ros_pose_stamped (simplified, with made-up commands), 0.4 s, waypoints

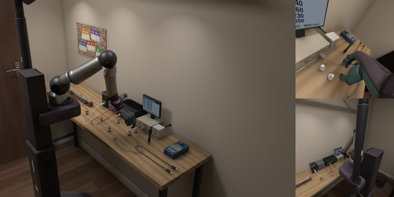R 443 -198 93, 13 0 -99, 25 -97 3, 27, tips 15 26 124, 24 67 126, 6 68 125, -10 40 66, -21 39 60. Base. Camera -537 -1418 969, 62 67 -40, 74 -67 4
pose: {position: {x: 0.4434, y: -0.1976, z: 0.0934}, orientation: {x: 0.990, y: 0.128, z: 0.066, w: 0.008}}
gripper: {position: 0.0266}
thumb: {thumb_x: 0.0150, thumb_y: 0.0259, thumb_z: 0.1243}
index: {index_x: 0.0236, index_y: 0.0672, index_z: 0.1256}
middle: {middle_x: 0.0063, middle_y: 0.0677, middle_z: 0.1251}
ring: {ring_x: -0.0100, ring_y: 0.0402, ring_z: 0.0657}
little: {little_x: -0.0210, little_y: 0.0388, little_z: 0.0599}
base: {forward: 0.0000, left: 0.0000, turn_left: 0.000}

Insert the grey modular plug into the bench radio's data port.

pose: {position: {x: 0.3731, y: -0.1822, z: 0.0900}, orientation: {x: 0.922, y: 0.383, z: 0.058, w: -0.012}}
gripper: {position: 0.0269}
thumb: {thumb_x: 0.0147, thumb_y: 0.0258, thumb_z: 0.1244}
middle: {middle_x: 0.0063, middle_y: 0.0676, middle_z: 0.1251}
ring: {ring_x: -0.0101, ring_y: 0.0400, ring_z: 0.0662}
little: {little_x: -0.0207, little_y: 0.0387, little_z: 0.0600}
base: {forward: 0.0000, left: 0.0001, turn_left: 0.000}
